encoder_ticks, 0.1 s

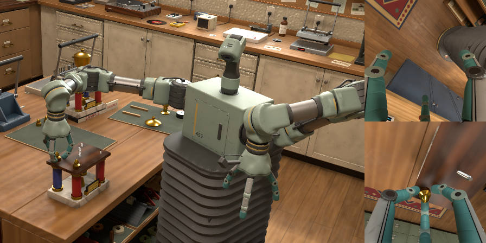R joints 94 53 -85 93 -128 120 78, 514 -335 167, 0 0 -100, -20 98 1, 28, tips 0 -21 145, 20 11 147, -19 10 145. L joints -2 130 12 122 -78 90 -84, 327 364 302, 0 0 -100, 0 -100 0, 142, tips 0 82 147, 71 -41 147, -71 -41 147. Torso joints 306. Base. Camera 1268 1001 1019, -65 -64 -41, -73 68 9
3115,2655,1075,3111,592,3413,2935,28,0,-21,145,20,11,147,-19,10,145,2022,3528,2186,3440,1161,3077,1091,142,0,82,147,71,-41,147,-71,-41,147,306,0,0,2048

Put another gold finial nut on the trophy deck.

3150,2656,1066,3111,590,3441,2913,27,0,-21,145,20,10,147,-18,9,146,2022,3528,2185,3440,1161,3077,1091,142,0,82,147,71,-41,147,-71,-41,147,306,0,0,2048
